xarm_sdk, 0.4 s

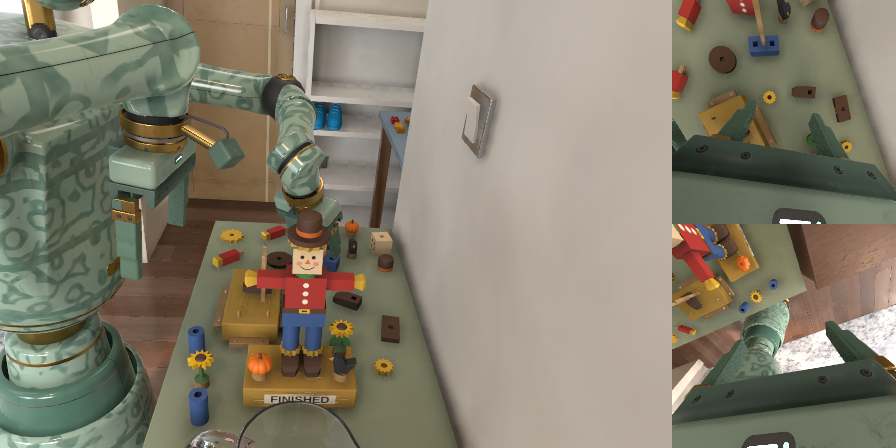R 361 -242 325, -9 0 -100, 0 -100 0, 110. L 509 88 148, 16 35 -92, 90 -44 -1, 74. Base. Camera 604 -717 635, -7 88 -48, 99 12 8
right.set_servo_cartesian([361.4, -242.3, 324.5, -179.9, 5.0, 0.1])
right.set_gripper_position(850)
left.set_servo_cartesian([508.6, 88.3, 148.3, -179.6, -22.7, 63.6])
left.set_gripper_position(575)
base.move(0.0, 0.0, 0.0)

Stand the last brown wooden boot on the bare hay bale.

right.set_servo_cartesian([361.4, -242.5, 324.3, -179.9, 5.1, 0.1])
left.set_servo_cartesian([562.2, 96.1, 58.0, -180.6, -23.7, 72.3])
